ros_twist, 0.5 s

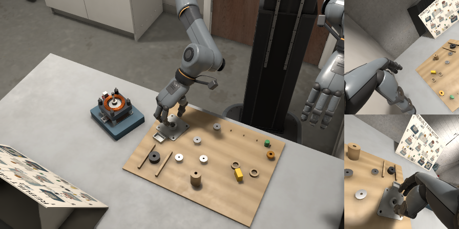R 432 -330 64, -1 0 -100, 70 -71 0, 35, tips 17 21 123, 26 73 125, 6 73 124, -13 40 67. L 522 61 316, 0 0 -100, -93 36 0, 96, tips 17 13 122, 29 -106 123, 6 -107 125, -18 -107 121. Base. Camera 1204 -129 1038, -62 -16 -77, -22 98 -3

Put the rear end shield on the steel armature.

right_twist: {linear: {x: 0.007, y: -0.005, z: -0.058}, angular: {x: -0.04, y: -0.03, z: 0.00}}
right_gripper: {position: 0.035}
right_thumb: {thumb_x: 0.000, thumb_y: 0.000, thumb_z: 0.000}
right_index: {index_x: 0.000, index_y: 0.000, index_z: 0.000}
right_middle: {middle_x: 0.000, middle_y: 0.000, middle_z: 0.000}
right_ring: {ring_x: 0.000, ring_y: 0.000, ring_z: 0.000}
left_twist: {linear: {x: 0.000, y: 0.000, z: 0.000}, angular: {x: 0.00, y: 0.00, z: 0.00}}
left_gripper: {position: 0.096}
left_thumb: {thumb_x: 0.000, thumb_y: 0.000, thumb_z: 0.000}
left_index: {index_x: 0.000, index_y: 0.000, index_z: 0.000}
left_middle: {middle_x: 0.000, middle_y: 0.000, middle_z: 0.000}
left_ring: {ring_x: 0.000, ring_y: 0.000, ring_z: 0.000}
cmd_vel: {linear: {x: 0.000, y: 0.000}, angular: {z: 0.000}}
